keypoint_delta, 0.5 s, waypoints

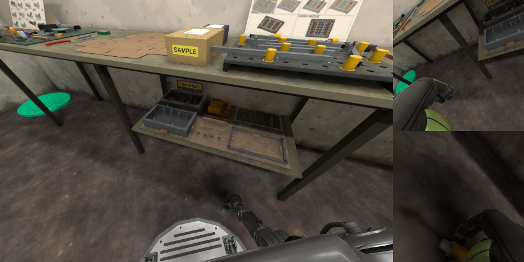R 225 972 280, 0 100 0, -4 0 100, 19, tips 15 30 124, 24 64 125, 6 64 125, -10 40 61, -21 41 54. L -473 211 120, 0 100 0, 18 0 -98, 96, tips 15 12 123, 21 -106 124, 4 -106 125, -13 -107 122, -28 -104 102. Base. Head -10 45. Camera 990, 0 71 71, 100 0 0

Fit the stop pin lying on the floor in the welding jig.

R494444484500499515501499485t501516494i499491497m500492497r500502496l500501496 L500500500500500500500500500 B500500500 E500500
